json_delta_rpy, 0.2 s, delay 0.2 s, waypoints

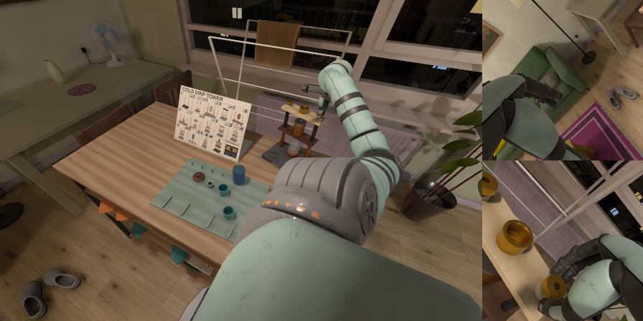R 53 -793 285, 0 1 -100, -4 -100 -1, 29, tips 13 18 104, 20 59 106, 5 60 105. L 459 318 528, 0 0 -100, -100 0 0, 81, tips 13 10 103, 18 -89 104, 3 -90 105. Base. Head -63 46. Camera 28 -72 699, 32 -62 -72, -89 -46 0

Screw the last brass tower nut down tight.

{"right": {"position": {"x": 0.9, "y": -1.9, "z": 0.1}, "rotation": {"roll": -0.2, "pitch": -0.1, "yaw": 47.4}, "grip": 0.33, "thumb": {"thumb_x": 0.0, "thumb_y": 1.1, "thumb_z": 0.0}, "index": {"index_x": 0.0, "index_y": -1.5, "index_z": -0.5}, "middle": {"middle_x": 0.0, "middle_y": -0.7, "middle_z": 0.0}}, "left": {"position": {"x": 0.5, "y": -0.1, "z": -0.2}, "rotation": {"roll": -0.2, "pitch": 0.3, "yaw": 0.0}}, "head": {"pan": 0.1, "tilt": 0.0}}
